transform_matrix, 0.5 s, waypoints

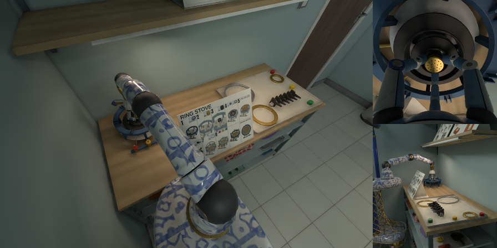R 689 98 887, -1 -1 -100, 66 -75 0, 36, tips 0 -27 146, 21 14 146, -23 14 146. Base. Camera 7 117 1599, 55 -28 -79, -46 -89 0
matrix: 0.748 0.664 -0.005 0.689 0.664 -0.748 -0.007 0.098 -0.009 0.002 -1.000 0.887; gripper: 0.036; thumb: 0.000 -0.027 0.146; index: 0.021 0.014 0.146; middle: -0.023 0.014 0.146
base: 0.000 0.000 0.000

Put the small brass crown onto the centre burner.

matrix: 0.748 0.664 -0.001 0.689 0.664 -0.748 0.001 0.098 -0.001 -0.002 -1.000 0.894; gripper: 0.021; thumb: 0.001 -0.020 0.144; index: 0.010 0.009 0.142; middle: -0.010 0.008 0.141
